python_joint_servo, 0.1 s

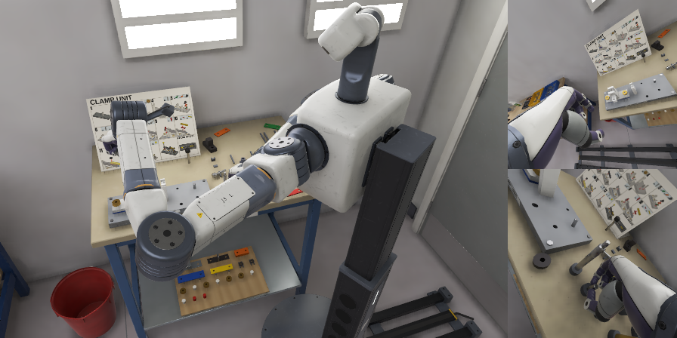R joints 56 21 -103 105 14 -81 100, 445 -3 21, 0 0 -100, 100 0 0, 1, tips 17 34 107, 19 56 109, 7 44 74, -10 40 66, -22 39 59. L joints 72 93 -54 121 88 -70 20, 450 400 388, 0 0 -100, -98 18 0, 25, tips 15 -19 125, 15 -75 125, 7 -43 74, -10 -40 66, -22 -39 60. Torso joints 835. Base. Camera -319 777 1015, 51 -58 -63, -74 -67 2
right.servo_j([0.986, 0.361, -1.799, 1.830, 0.253, -1.410, 1.748])
right.gripper.move(0.001)
right.move_thumb(0.017, 0.034, 0.107)
right.move_index(0.019, 0.056, 0.109)
right.move_middle(0.007, 0.044, 0.074)
right.move_ring(-0.010, 0.040, 0.066)
right.move_little(-0.022, 0.039, 0.059)
left.servo_j([1.251, 1.631, -0.939, 2.109, 1.539, -1.213, 0.341])
left.gripper.move(0.025)
left.move_thumb(0.015, -0.019, 0.125)
left.move_index(0.015, -0.075, 0.125)
left.move_middle(0.007, -0.043, 0.074)
left.move_ring(-0.010, -0.040, 0.066)
left.move_little(-0.022, -0.039, 0.060)
torso.move(0.835)
base.move(0.000, 0.000, 0.000)

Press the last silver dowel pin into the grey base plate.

right.move_thumb(0.018, 0.034, 0.106)
right.move_index(0.019, 0.054, 0.107)
right.move_middle(0.007, 0.044, 0.073)
right.move_little(-0.021, 0.039, 0.059)
left.gripper.move(0.026)
left.move_middle(0.007, -0.044, 0.074)
left.move_little(-0.021, -0.039, 0.060)
